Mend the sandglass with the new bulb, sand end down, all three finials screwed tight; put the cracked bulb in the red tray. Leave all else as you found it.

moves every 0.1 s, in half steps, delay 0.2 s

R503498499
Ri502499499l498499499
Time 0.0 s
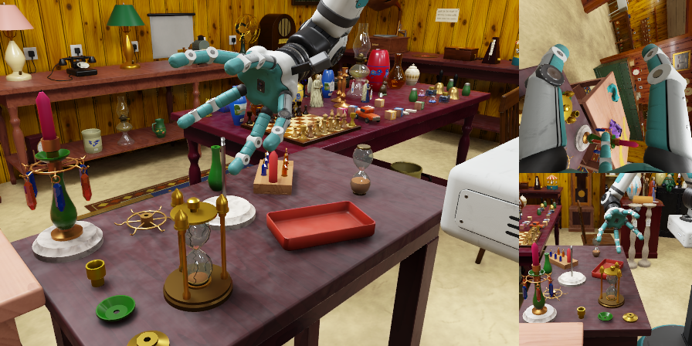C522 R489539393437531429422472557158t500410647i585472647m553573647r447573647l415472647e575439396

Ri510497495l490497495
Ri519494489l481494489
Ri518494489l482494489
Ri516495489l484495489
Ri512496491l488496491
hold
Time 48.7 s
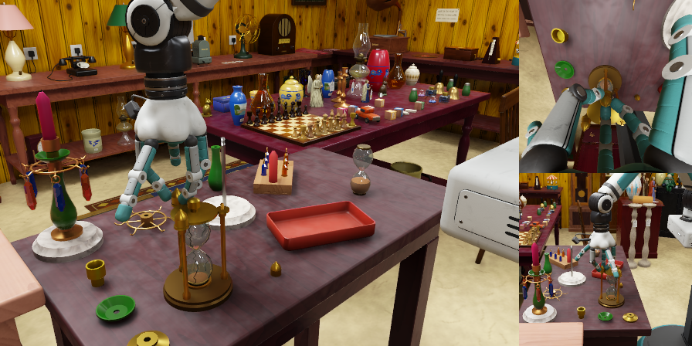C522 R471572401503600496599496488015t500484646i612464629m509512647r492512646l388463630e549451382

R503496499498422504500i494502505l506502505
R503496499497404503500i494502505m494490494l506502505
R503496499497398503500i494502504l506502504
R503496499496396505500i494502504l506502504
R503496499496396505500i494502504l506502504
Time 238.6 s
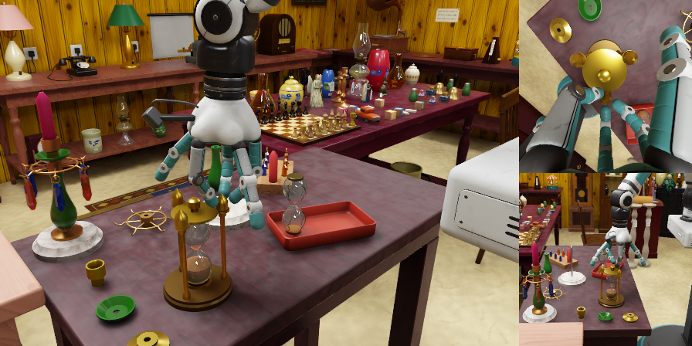C522 R488571396494600499552504585021t500482646i608465633m511515647r489515646l394465635e565439378

R502498501506400501500
R503500499505400503500
R503498499505398503500l499500499
R502498501505398503500
R502498501506400501500
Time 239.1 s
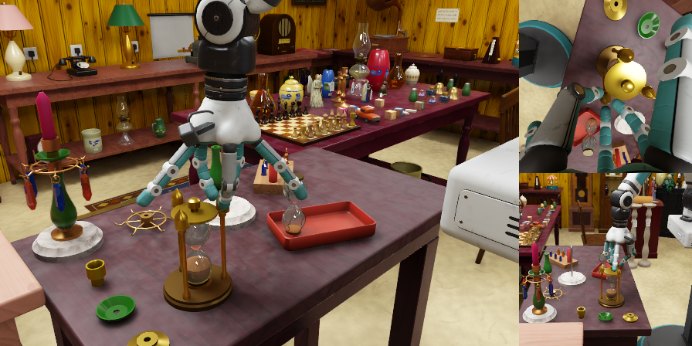C522 R488571396494600499459499591021t500481646i613463629m511515647r489515646l388463629e565439378

R503498499506400501500
R503498499505398503500
R504498500505398503500
R504498500505400503500
R503498499505400503500
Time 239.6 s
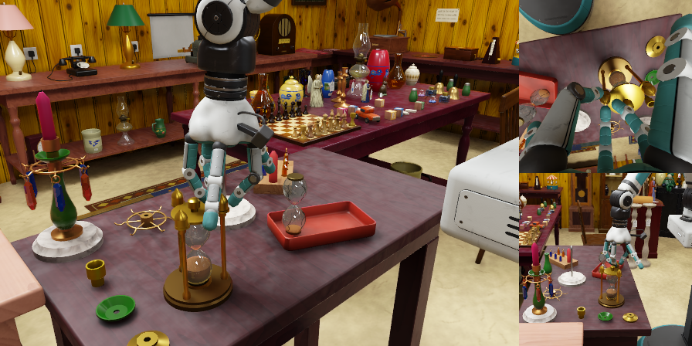C522 R488571396494600498402494517021t500481646i613463629m511515647r489515646l388464629e565439378

R502498501508398502500
R502498501508398502500
R503498499505398503500
R503498499505400503500
R503498499507400503500
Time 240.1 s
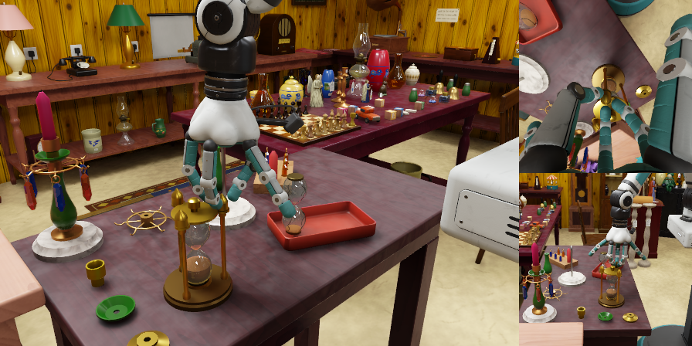C522 R488571396494600498431494428021t500481646i613463629m511515647r489515646l388464629e565439378

R503498499507398503500
R504496500506398501500
R504496502506400501500
R502498501507400503500
R503500499507398503500
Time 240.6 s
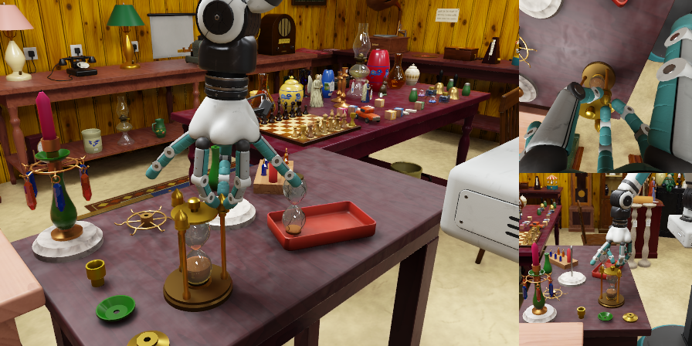C522 R488570396494600498520499402021t500481646i613463629m511515647r489515646l388464629e565439378

R503498499507398503500
R503498499505410503500
R503502499504436502500
R503506499502464501500
R504502502502484501500
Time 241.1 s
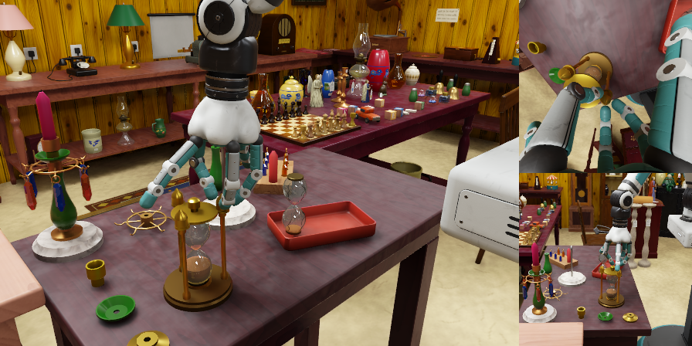C522 R488571396493600498586505450021t500481646i613463629m511515647r489515646l388464629e565439378

R504498502
hold
R503498499
Rt500502500m498497499r501498500
R503498499500502500500t500504500m497495499r502497500
Rt500504500r503497500
R503498499500502500500t500504500m499500500r503496500
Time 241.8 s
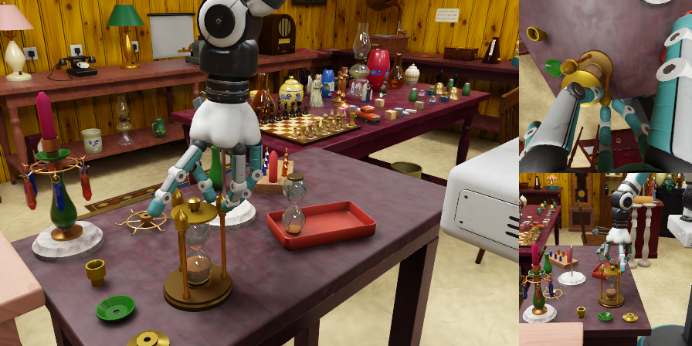C522 R488572396493600498590505456019t500482646i613463629m510514647r489514646l388464629e564439378

Rt500501499m499499499r501499499
R502498501500502500500t500507496i498501502m496494496r503495496l501500501
R502498501498512499500t500510494i495502505m493491494r505493495l503501503
R503498499497534501500t500509495i493502506m494492495l506502505
R503498499496560500500i493502506l506502505
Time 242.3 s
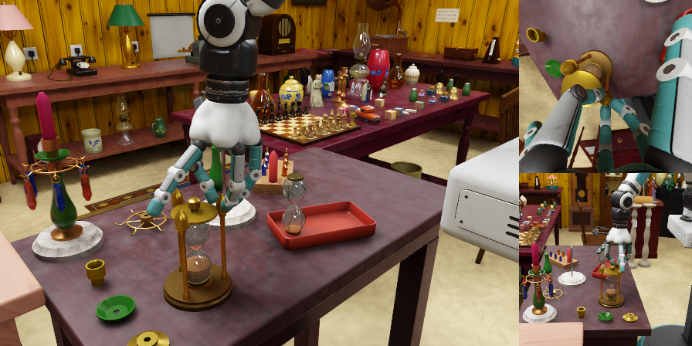C522 R488572396493600498588505454014t500485646i612464630m509512646r491512646l388464629e564439378

R503498499494584499500t500509495i494502505m493491494r505492495l506502505
R502498501492598498500t500511494i494502505m492490494r506491494l506502505
R503498499493604497500t500512493m491490493r506490493l506502504
R503498499493604497500l506502504
R503500499494604499500i498501501l506502504
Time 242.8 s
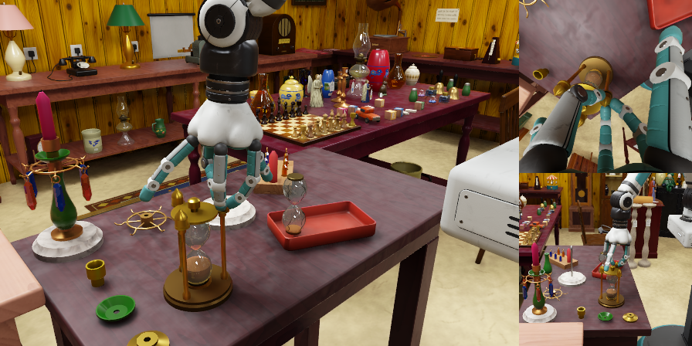C522 R488572396493600498536500407013t500486646i603467638m509511647r492512646l396466636e564439378

R502500501494604499500l506502504
R502498501492604498500t500511494i499500501l506502504
R502498501492604498500i496501502l506502504
R502500501492604498500m492489492r507490493l506502503
R502500501492602498500
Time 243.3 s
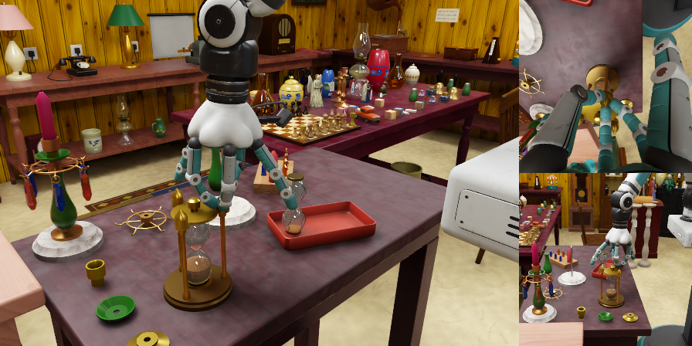C522 R489572396493600498441494419013t500487645i600468640m509512647r491512646l405469642e564439378

R502500501492602498500i496501502l503501501
R502500501492604498500t500510494i496502502m491489492
R502500501494604499500
R502500501494604499500i496501502r506489494
R502500501492604498500
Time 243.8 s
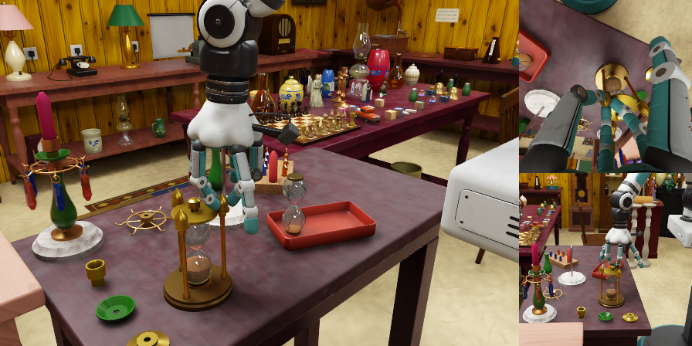C522 R488572396493600498400493505013t500486645i593470644m509511647r492513646l411471645e564439378

R502500501492604498500
R502500501492604498500
R504500500492604498500
R504500500494604499500
R504502500495604497500
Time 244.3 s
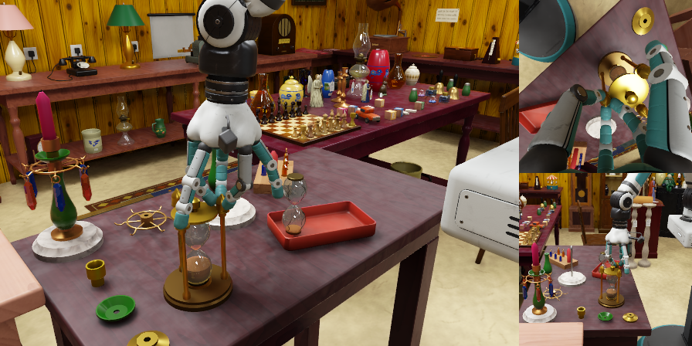C522 R488572396493600498450498587012t500486645i590471645m509511646r492512646l411471645e564439378

R503502499492604498500m490491492
R503502499492602498500
R504500500492602498500
R503502499492604498500
R503502499494604499500
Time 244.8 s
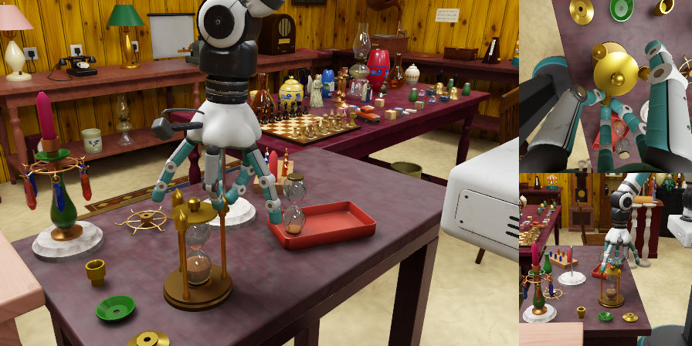C522 R488572396493600498545505589012t500486645i590471645m509511646r492512646l411471645e564439378

R503500499495604497500
R503502499492602498500
R503502499494592499500
R503502499495578497500t501511494m488493493r503489494
R502502501496546498500
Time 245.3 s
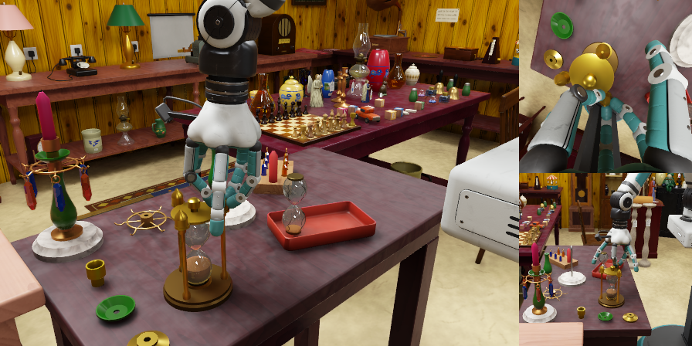C522 R489572396493600498599507513012t500486645i590471645m511509646r494513646l411471645e564439378

Rt501511494m484495493r499488495
hold
Rt501511494r499487494
Rt501508496m492494495r499490496
R503500499502496501500t500503499m496499499r500496499
R503498499502490501500t500499500m501500500r501500500
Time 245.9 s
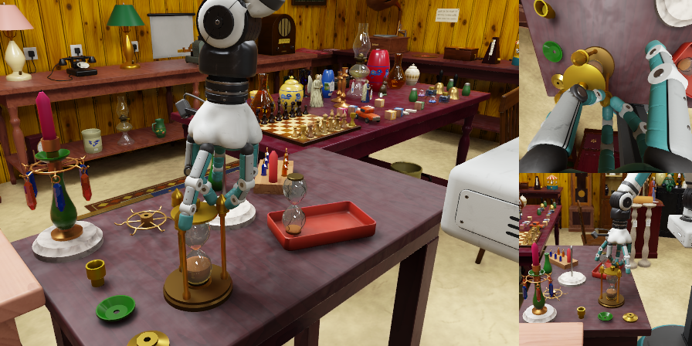C522 R488572396493600498599506485012t500486645i590471645m511508646r495513645l411471645e564439378

Rm500501500r500501500
Rt500499499
Rm500501500r499501500
Rt500497500m501503500r497502500
Rt500493500i508498496m503508499r494505500l492497496
Rt500494501i513496492m502509500r493504501l487496493
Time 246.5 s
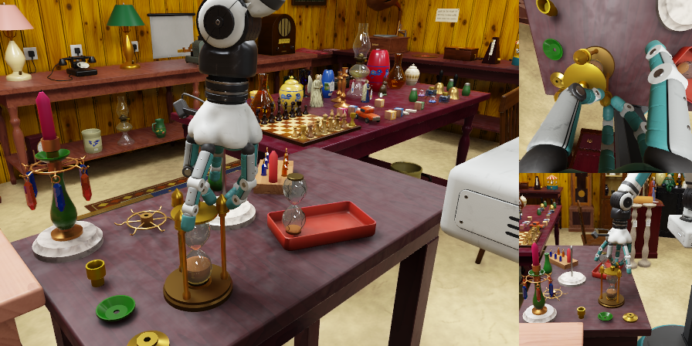C522 R488572396493600498599506489017t500484645i590471645m513509646r495515646l411471645e564439378

Ri514496491m501507501r494502501l487496492
R503494499i513496491m499503501l487496491
R503478499i511497492l489496491
R503460499i508497493m499500500
R504456500502500505500l494498495
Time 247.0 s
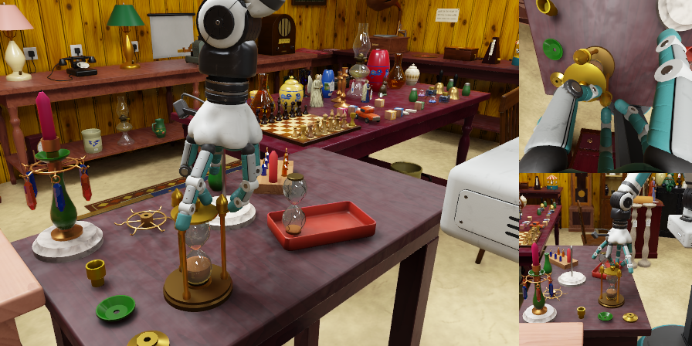C522 R488571396493600498599506489030t500477646i606466635m514518647r487519646l395466636e565438378

R506456501504500511500i502499498
R510448498509500518500i504499496
R518442495511500525500i504499496
R535444492511500529500
R549454490508500530500
